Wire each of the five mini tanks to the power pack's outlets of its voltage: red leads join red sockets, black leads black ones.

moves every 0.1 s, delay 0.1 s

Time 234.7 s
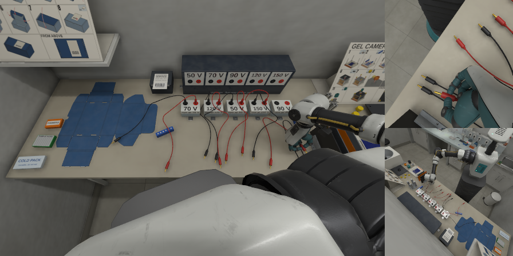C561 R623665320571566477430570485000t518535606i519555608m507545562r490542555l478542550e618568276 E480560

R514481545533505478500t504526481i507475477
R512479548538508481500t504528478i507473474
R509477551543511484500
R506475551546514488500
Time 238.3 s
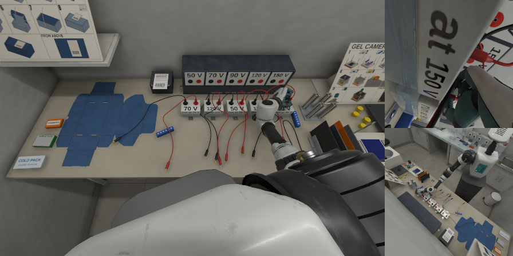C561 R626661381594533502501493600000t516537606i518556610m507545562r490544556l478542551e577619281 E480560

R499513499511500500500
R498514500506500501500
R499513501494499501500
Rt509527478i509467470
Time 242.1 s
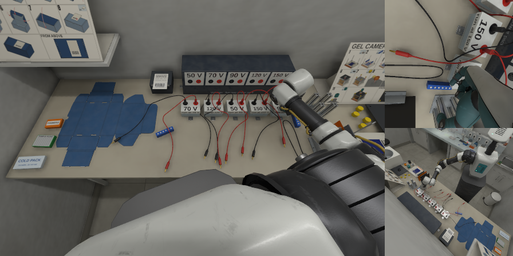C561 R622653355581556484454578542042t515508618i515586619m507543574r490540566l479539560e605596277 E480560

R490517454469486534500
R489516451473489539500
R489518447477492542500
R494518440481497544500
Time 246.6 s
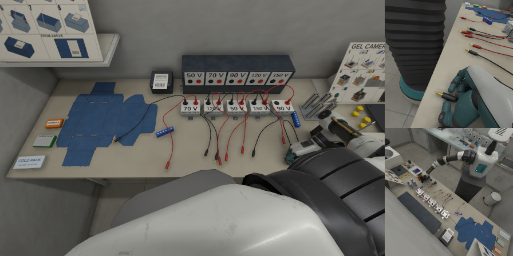C561 R616680303494588453401500512010t518528606i518561608m507543574r490540566l479539560e610590273 E480560

Rt499503501i500496501
R501499499t499503501i500496501
Rt499504501i500496501
R500500499t499502500i500499500
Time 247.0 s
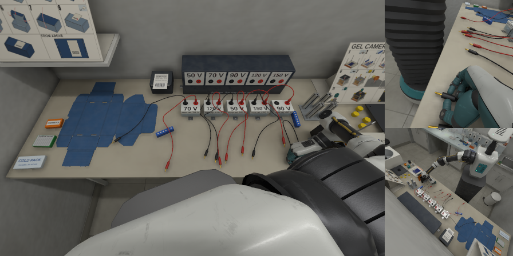C561 R617680303494588453401500512003t518532606i519556608m507543574r490540566l479539560e610591274 E480560

Rt501511494i502490493m500500499r500500499l500501499
Rt503522486i505480484m500500497r500500497l501500497
Rt504529479i507474477l501500497
Rm500500497r500500497l501501497
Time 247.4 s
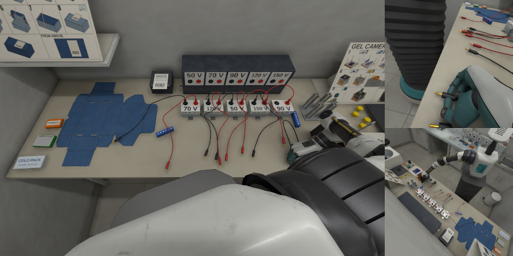C561 R617681303494588453401500512000t518535605i519555607m507543572r490540564l479539558e609591274 E480560

Ri507473477m500500497r500500497l501501497
Rm500500497
R498494500500494498500m500500497r500500497l500500498
R498485500499484494500
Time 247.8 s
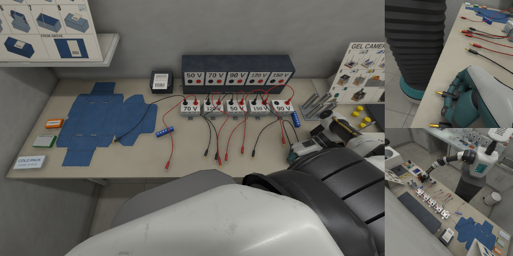C561 R617680303494588453401500512000t518536605i519556607m507543568r490540561l479540554e610591273 E480560

R500477503498475487500t504526481i507473477m500500497r500501497l500500498
R502473508498471477500t503522485i506475481m500500497r500501497l500501498
R505475514501471469500t502519488i505478485m500500497l500501498
R507479523506476462500t501515491i504482488m500500497r500501497l500501498
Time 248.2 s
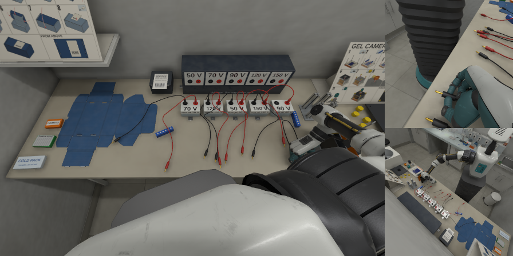C561 R619673304527585454404520481000t518536606i519555608m507544565r490541557l479541552e615580272 E480560

R509482531514484459500t501513493i503485490
R509484539522492461500t501514492m500501499r500501499l500501499
R508484544528497465500t502518489i504481486m500502499r499502500
R505484548534503470500t503521486i505479483
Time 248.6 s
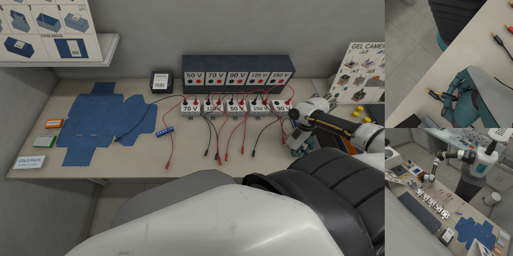C561 R624667315569568474427562471000t518535606i519555608m507544562r490542555l478541550e617576272 E480560

R502482551540507474500t504525482i506476479m500501500
R499479554544511479500t505528479i507474476l500500501
R496478554547514484500t504528478i507473474
R493476554548516488500
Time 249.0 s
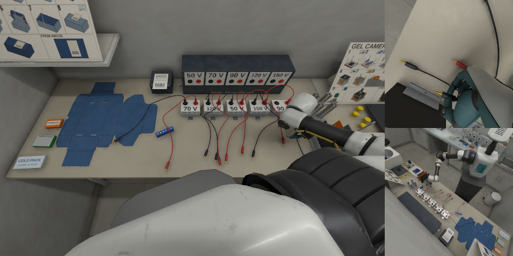C561 R626660334588547495454588512000t518536606i519555608m507546562r490543556l478542550e615581268 E480560

R491475552548517492500
R487474552549518495500
R484474552549518498500
R479475552549518499500
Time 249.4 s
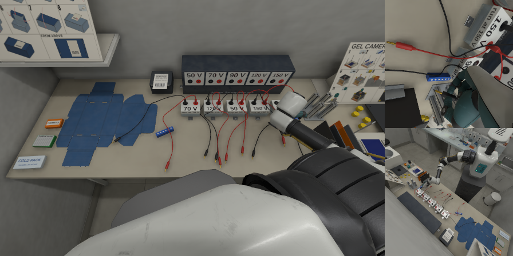C561 R623651355593537501473566570000t518537605i519556608m507546562r489543556l478542551e607598265 E480560

R474476554548517500500
R473487550539516500500
R476500543527514501500
R484507528514509501500
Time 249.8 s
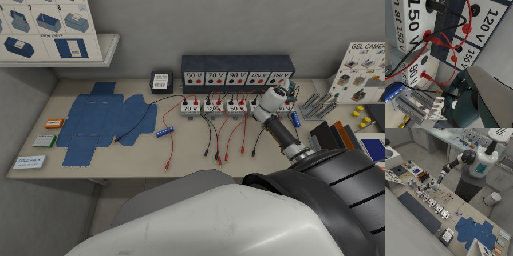C561 R614642376593537501495509599000t518537605i519556608m507546562r489543556l478542551e581618276 E480560

R491505513
R498501502t504526481
Rt503522485i507474478m500500499r500500499l500500499
Rt502519488i505477482m500501498r500501498l500501498
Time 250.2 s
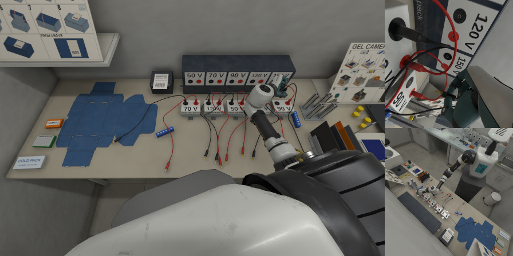C561 R612644381593537499501501600000t518537605i519556608m507546562r489543556l478542551e576620279 E480560

Rt502515491i505481485
Rt501512494i504484488l501500500
Rm500499501r500500501
hold
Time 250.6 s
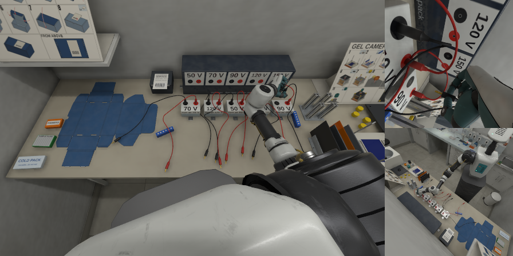C561 R611644381593537499501501600000t518535606i519555608m507547560r490544554l477543549e576620279 E480560

hold
hold
hold
R501513499502500498500
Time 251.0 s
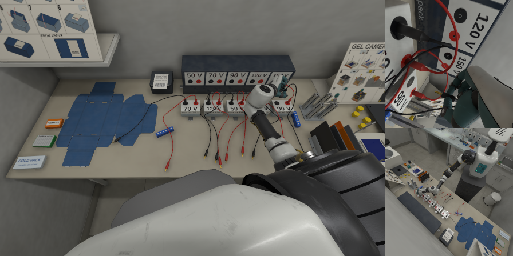C561 R612645381593537499501501600000t518535606i519555608m507545561r490544555l478542550e576620279 E480560

R502528499504500496500
R502536499503500496500t501515492i504483487m500500501r500499500l500499501
R501529500t501513493i504485489
R500519499t501515492i504483487
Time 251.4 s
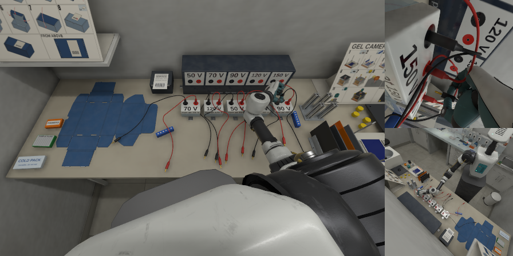C561 R612654381594534500501497600000t518535606i519555608m507545562r490543555l478542550e573621279 E480560

R500511499
R500506498t502518490i505481485
R500505499t502521487i505479482
Rt503524485i506477479
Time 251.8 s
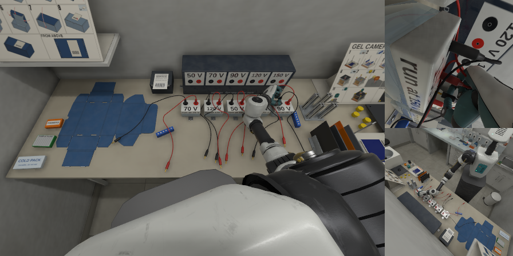C561 R613659381594534500501497600000t518535606i519555608m507545562r490543556l478541551e571622280 E480560

R500502499t504526482i507475476
R500500499t504529479i507473473
hold
Rt504528480
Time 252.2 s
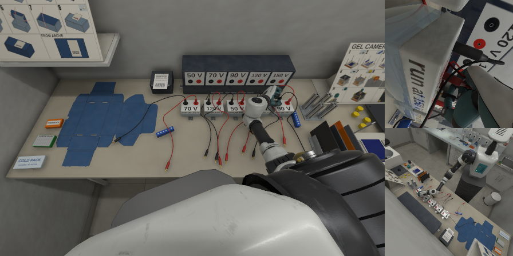C561 R613660381594534500501498600000t518536606i519555608m507545562r490543556l478541551e571622281 E480560

hold
hold
R500499499501500499500
R500500499
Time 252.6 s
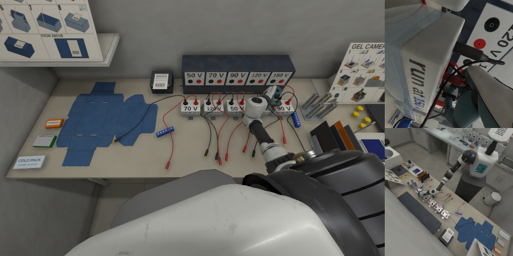C561 R613660381594534500501498600000t518536606i519556608m507545562r490543556l478541551e571622281 E480560

R500504499503500499500
R499508499504499499500i508472472
R499511499505499500500
R499511499506499500500
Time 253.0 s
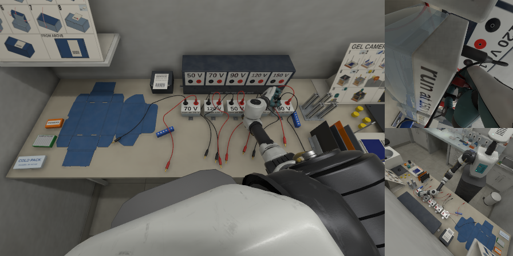C561 R613661381594533501501494600000t517536605i519556609m507545562r490543556l478541551e570622281 E480560

R499511500510500500500
R499514500510500500500
R499512501501499500500
R499510501490499500500t507528479i507472474
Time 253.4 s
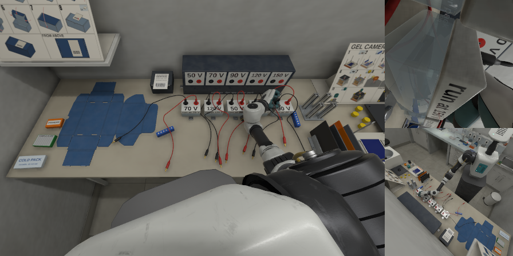C561 R613663382594533504502483599000t514536605i518556609m507545562r490543556l478541551e570622282 E480560

R501510501495499499500
R501510500506500499500
R501509500506499499500
R501508501498499500500
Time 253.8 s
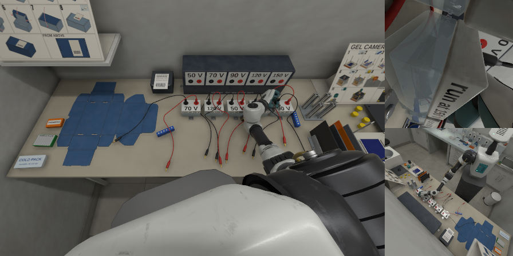C560 R613664383594533504502484599000t513537605i519556609m507545562r490543556l478541551e570622284 E480560

hold
R500508501
hold
hold
R501503501494499499500t505515491i504483489
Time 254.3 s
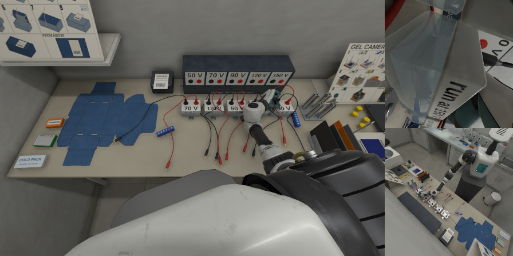C560 R613664383594534503501487599000t512537605i519556609m507545562r490543556l478541551e570622283 E480560

R501499501490499499500t501500500i500499500
R501498501491499499500t500498500i500502500
R501496501495500499500t500496501i500505500
R498488500t500493501i499509499m500499503r500499502l500500501
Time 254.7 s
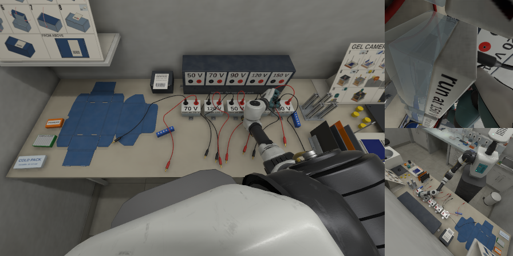C561 R613664382594534501500496600002t513535605i518557609m507545562r490543556l478541551e570622282 E480560

R493478500t503493502i499507499m500498507r500498506l501498505
R486468499t504495500i499503499m500498507r500498506l501499504
R481465499t504501500m499499507r500497504l501499506
R485474499i500499500m499500505r500499504l501499504
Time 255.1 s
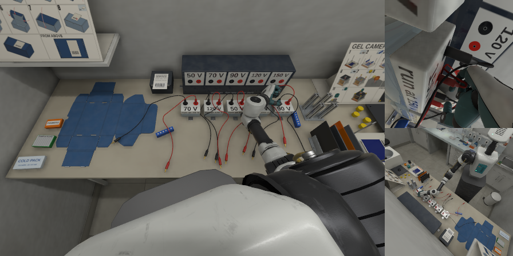C561 R609656381594534501500497600012t516527607i518564608m507543569r490541561l478540555e570622280 E480560

Rr500501503
Rr500501503l500500502
Rm500500501l500500501
hold
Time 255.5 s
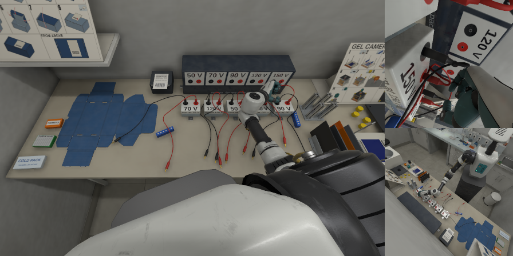C561 R607652381594534500500497600009t517530607i518564608m506543573r490540565l478539559e570623279 E480560

R503489499500500503500t499489500i499512499
R510474498499500509500t497481508i497522511
R516467496493497514500t497480511i498519511
R518473492483492515500i499511508
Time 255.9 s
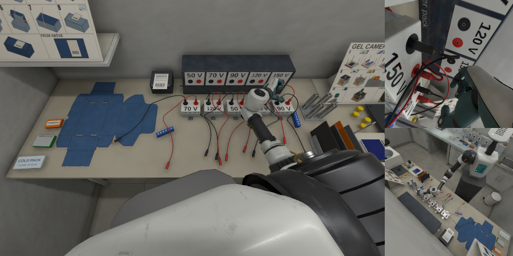C561 R609647381592540500501498600030t516517612i515581615m506543574r490540566l478539559e573621278 E480560

R517482488475488515500t498494505
R511489486469483513500
R504494484466478512500t501500501
R495499480464473512500t502500500
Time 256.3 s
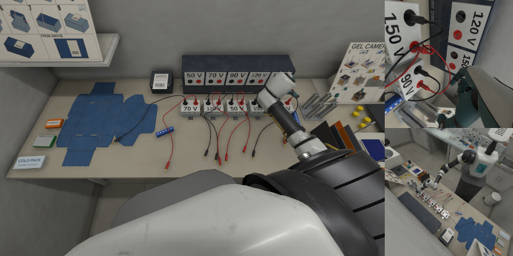C561 R615641376582557500477533591042t514507619i515587620m506543574r490540566l478539559e596606278 E480560

R489502475463471513500
R484506470464471516500
R482511464465473518500
R482517459467476521500
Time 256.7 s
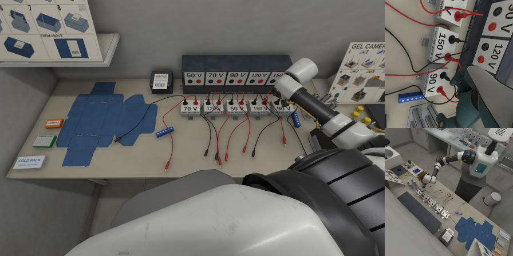C561 R610644366571571499440560553043t515507619i515587620m506543574r490540566l478539559e611585279 E480560

R483522454469480524500
R484526450472485528500
R483528447475491532500
R482529444477497535500
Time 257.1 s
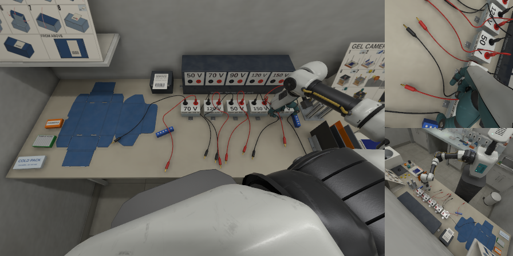C561 R603653350550585486416552518043t515507619i515587620m506543574r490540566l478539559e615575281 E480560

R481529443480505537500
R481527443482511536500
R483523449484515530500
R486516461488515522500
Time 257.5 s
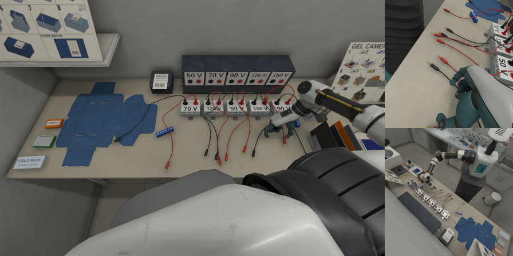C561 R594665326503592460402510516043t515507619i515587620m506543574r490540566l478539559e615576277 E480560

R491509478493510512500
hold
R498499498499501501500
hold
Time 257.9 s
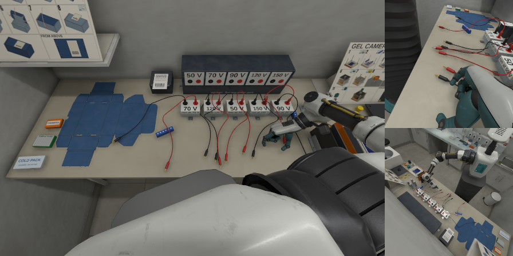C561 R591667320489589455403500524043t515507619i515587620m506543574r490540566l478539559e615578275 E480560

hold
hold
B501504500
B505513500
B509526500
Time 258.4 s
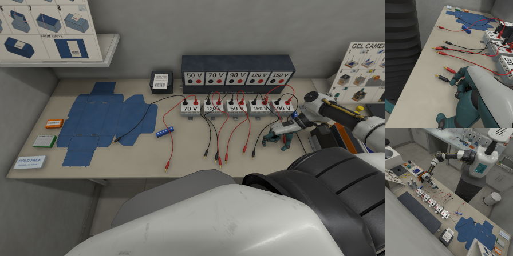C561 R590668320488588455403500524043t515507619i515587620m506543574r490540566l478539559e613578275 E480560

B514537500
B518548500
B521556500
B522562500
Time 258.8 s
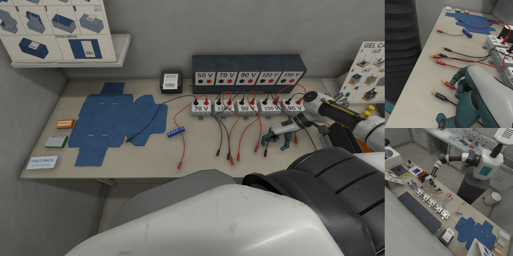C561 R589667320489588455403500524043t515507619i515587620m506543574r490540566l478539559e617578276 E480560

B523563500
B523563500
B522560500
B520555500
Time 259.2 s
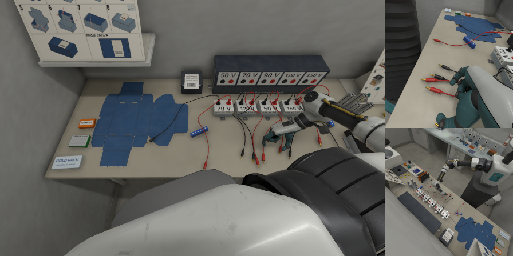C561 R591667320489588455403500524043t515507619i515587620m506543574r490540566l478539559e616578275 E480560

B517547500
B514537500
B509526500
B505513500
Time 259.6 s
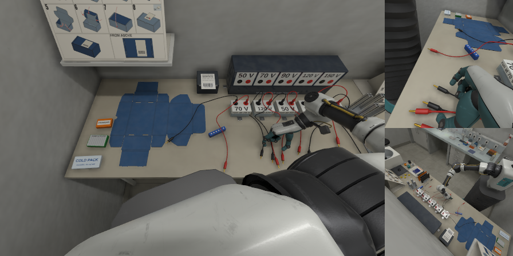C561 R593667320489589455403501524043t515507619i515587620m506543574r490540566l478539559e618579275 E480560

R502500499
hold
hold
hold
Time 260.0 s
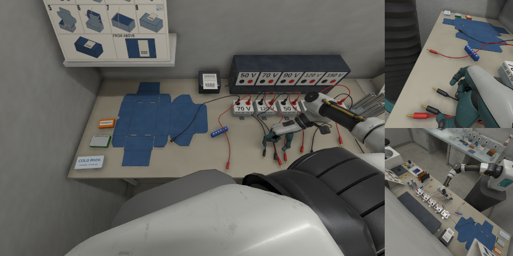C561 R592668320489588455403500524043t515507619i515587620m506543574r490540566l478539559e614579275 E480560

hold
hold
hold
hold
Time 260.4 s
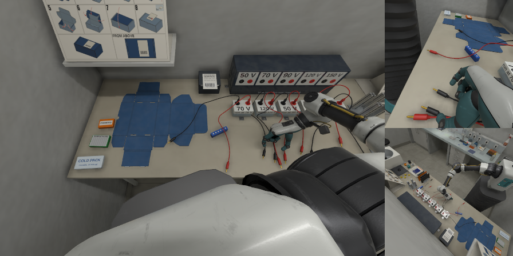C561 R591667320489588455403500524043t515507619i515587620m506543574r490540566l478539559e615578275 E480560

R497500499500499501500
R484504497501496505500
R471510494502493510500
R466516493502492511500
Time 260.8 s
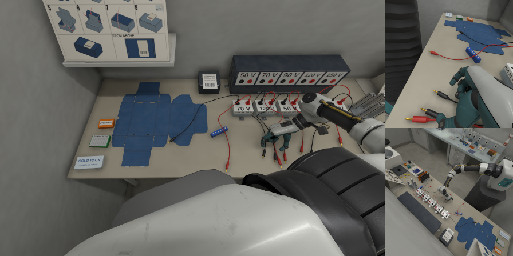C561 R588668320487588455402496521043t515507619i515587620m506543574r490540566l478539559e614580275 E480560

R470518494501494509500
R482515497
R491510499500499502500
R493504501
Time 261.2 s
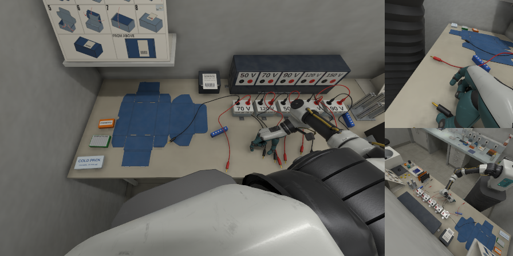C561 R579675318481587455402486515043t515507619i515587620m506543574r490540566l478539559e608594273 E480560

R488501502
R478499504
R471499506t498500500
R466499507
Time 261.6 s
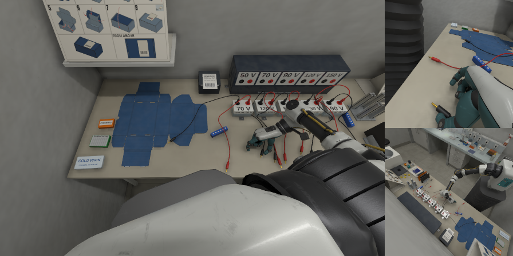C561 R573676319481587455402486514043t516507619i515587620m506543574r490540566l478539559e606597273 E480560

R467499507
R472499506
R481498503t498501499
R497493497
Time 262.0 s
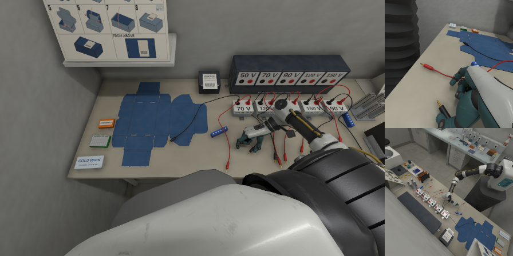C561 R562676322481587455402486514043t515507618i515587620m506543574r490540566l478539559e602603272 E480560

R513486490
R530484481t500500501
R540487475t501500501
R545493471
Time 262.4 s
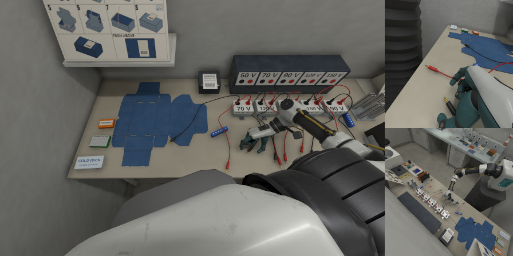C561 R571671316481587455402486514042t514508619i515587620m506543574r490540566l478539559e611590271 E480560

R544498472t501500500
R535505477
R524510484
R512512491
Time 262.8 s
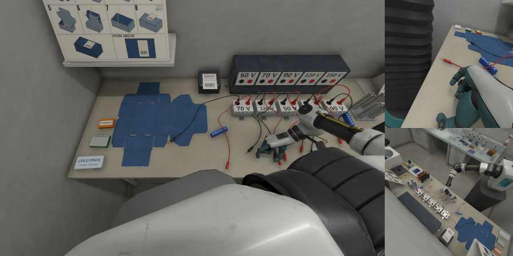C561 R585673307481587455402486515042t515508619i515587620m506543574r490540566l478539559e615582270 E480560

R504510498
R502505506
R502501512
R501500516t498499500
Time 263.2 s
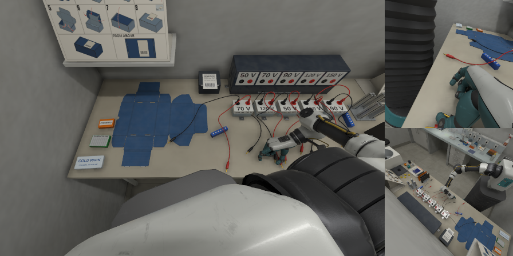C561 R587676308481587455402486515042t517508618i515587620m506543574r490540566l478539559e613587270 E480560

R497499517500499499500
R491500517500499497500
R485500517500500494500t497499500
R480501515499500493500t496499500
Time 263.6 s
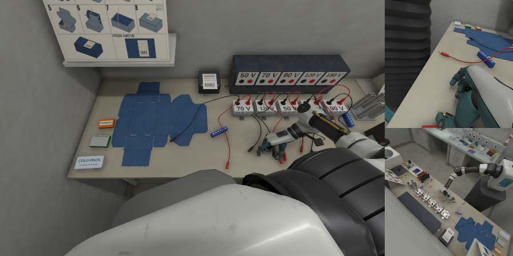C561 R585676314484588455402489514043t517507618i515587620m506543574r490540566l478539559e609592272 E480560

R478501512499500492500
R480502508499500493500
R484501505500500494500
R490501503
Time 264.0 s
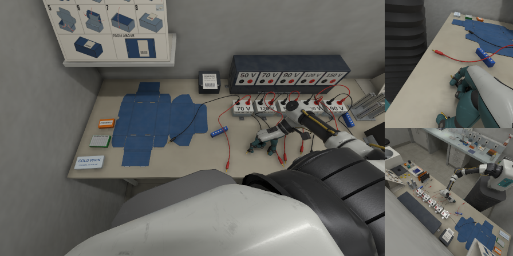C561 R579677317492588453401498514044t515506619i515587620m506543574r490540566l478539559e608595272 E480560

Rt498502500
hold
Rt498502499
hold
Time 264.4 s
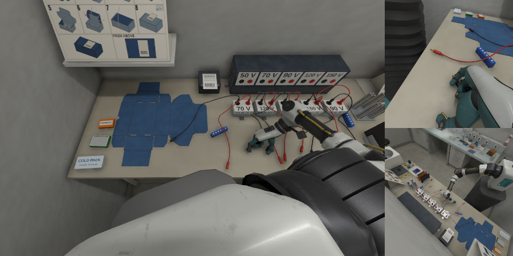C561 R578677318494588454401500514043t515507618i515587620m506543574r490540566l478539559e607596272 E480560

hold
Rt498501500
R500499499500502500500t499503498i500496495
R503493501500513500500t501513488i501488488
